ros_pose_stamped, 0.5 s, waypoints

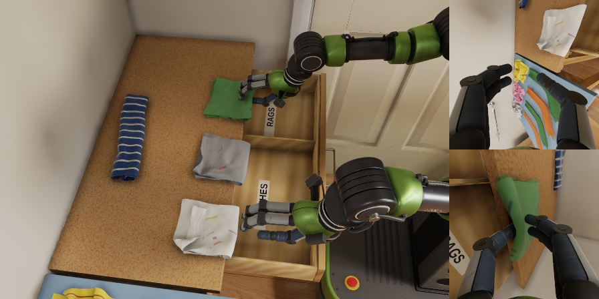R 542 -174 787, 85 0 -53, 53 0 85, 7, tips 0 -13 146, 12 10 147, -12 13 147. L 473 297 961, 85 -1 -53, -53 1 -85, 40, tips 0 29 145, 12 -28 147, -12 -28 146. Base. Camera 464 633 1697, 10 -56 -82, -99 -14 -3
right_pose: {position: {x: 0.5422, y: -0.1740, z: 0.7874}, orientation: {x: 0.619, y: 0.618, z: 0.342, w: 0.342}}
right_gripper: {position: 0.0075}
right_thumb: {thumb_x: 0.0000, thumb_y: -0.0134, thumb_z: 0.1456}
right_index: {index_x: 0.0115, index_y: 0.0095, index_z: 0.1471}
right_middle: {middle_x: -0.0115, middle_y: 0.0128, middle_z: 0.1466}
left_pose: {position: {x: 0.4728, y: 0.2974, z: 0.9613}, orientation: {x: -0.614, y: 0.623, z: -0.344, w: 0.342}}
left_gripper: {position: 0.0399}
left_thumb: {thumb_x: 0.0000, thumb_y: 0.0292, thumb_z: 0.1453}
left_index: {index_x: 0.0115, index_y: -0.0277, index_z: 0.1467}
left_middle: {middle_x: -0.0115, middle_y: -0.0279, middle_z: 0.1464}
base: {forward: 0.0000, left: 0.0000, turn_left: 0.000}

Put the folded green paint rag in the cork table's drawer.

right_pose: {position: {x: 0.5399, y: -0.1737, z: 0.7829}, orientation: {x: 0.619, y: 0.618, z: 0.342, w: 0.343}}
right_gripper: {position: 0.0000}
right_thumb: {thumb_x: 0.0000, thumb_y: -0.0034, thumb_z: 0.1461}
right_index: {index_x: 0.0115, index_y: -0.0005, index_z: 0.1463}
right_middle: {middle_x: -0.0115, middle_y: 0.0033, middle_z: 0.1470}
left_pose: {position: {x: 0.4729, y: 0.2974, z: 0.9612}, orientation: {x: -0.614, y: 0.623, z: -0.344, w: 0.342}}
left_gripper: {position: 0.0402}
left_thumb: {thumb_x: 0.0000, thumb_y: 0.0301, thumb_z: 0.1452}
left_index: {index_x: 0.0115, index_y: -0.0280, index_z: 0.1464}
left_middle: {middle_x: -0.0115, middle_y: -0.0287, middle_z: 0.1464}
